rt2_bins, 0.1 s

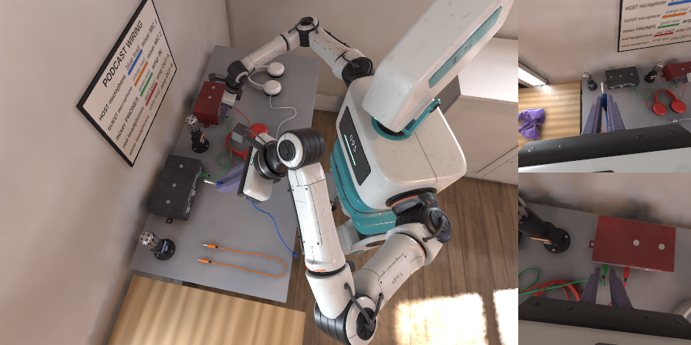R 496 -455 868, 30 -11 -95, -33 -94 0, 22. L 494 83 1255, 57 -19 -80, -33 -94 0, 13. Base. Camera 445 365 1854, -5 -45 -89, -99 14 -1

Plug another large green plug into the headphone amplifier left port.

0 123 133 144 125 130 135 164 133 112 130 128 127 121 255 128 128 128
